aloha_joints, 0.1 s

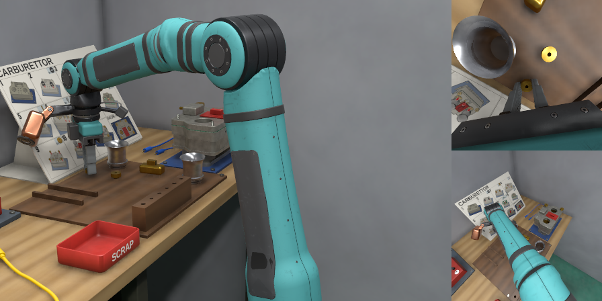R joints -8 8 99 0 73 -73, 724 98 19, 0 0 -100, -99 15 0, 22. Camera -736 673 539, 80 -53 -30, -55 -83 0
[-0.148, 0.145, 1.725, -0.003, 1.272, -1.276, 0.20]

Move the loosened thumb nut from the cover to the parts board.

[-0.147, 0.146, 1.728, -0.003, 1.269, -1.276, 0.34]
